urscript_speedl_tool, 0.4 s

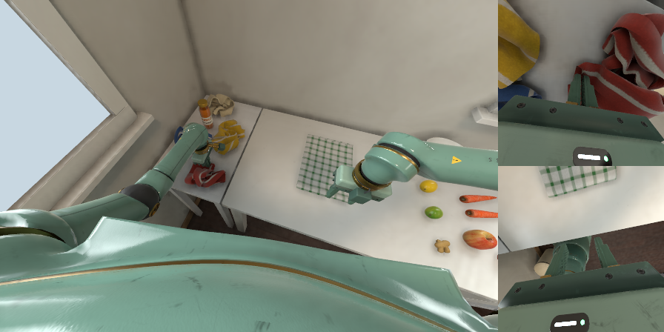R 265 460 163, 0 100 -1, 95 0 -32, 50. L -194 671 401, 0 100 0, -24 0 -97, 4. Base. Head 8 60. Camera 686, 0 87 50, 100 0 0

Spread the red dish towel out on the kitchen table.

speedl(in_tool([0.000, 0.000, 0.000, 0.00, 0.00, 0.00]), a=5) # right
rq_move(139) # right
speedl(in_tool([0.006, 0.000, -0.027, 0.00, 0.00, 0.00]), a=5) # left
rq_move(255) # left
set_base([0.000, 0.000, 0.000])
set_head([0.00, 0.00])
